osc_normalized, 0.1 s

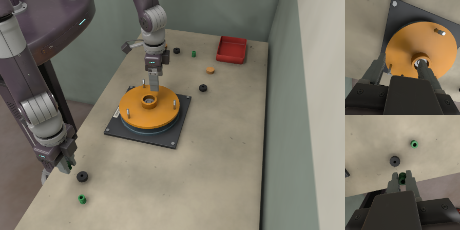R 343 -359 99, -1 1 -100, 2 -100 -1, 17. L 438 28 121, 0 0 -100, 24 -97 0, 72. Base. Camera 757 -650 737, -25 64 -73, 93 36 0

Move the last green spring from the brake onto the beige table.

[-0.017, -0.079, -0.098, 0.000, 0.000, 0.000, 0.99, -0.008, -0.095, -0.012, -0.004, -0.002, -0.048, -0.52, 0.000, 0.000, 0.000]
